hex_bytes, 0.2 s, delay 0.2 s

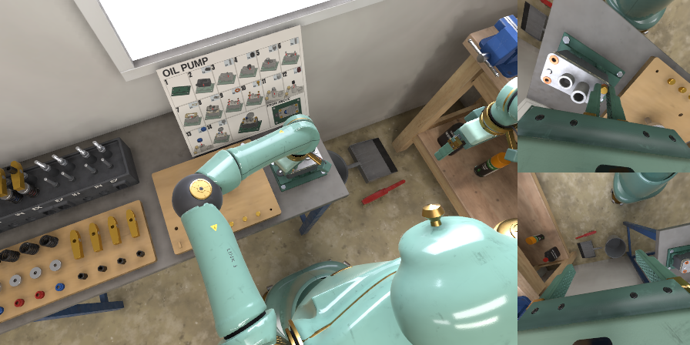R 502 718 337, 0 100 0, -93 0 -38, 110. L 93 862 338, 0 100 0, -75 0 -66, 12. Base. Camera 953, 0 94 35, 100 0 0

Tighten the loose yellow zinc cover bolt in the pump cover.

8008008008008008000007FF7FC801801800D2BEFC800800800
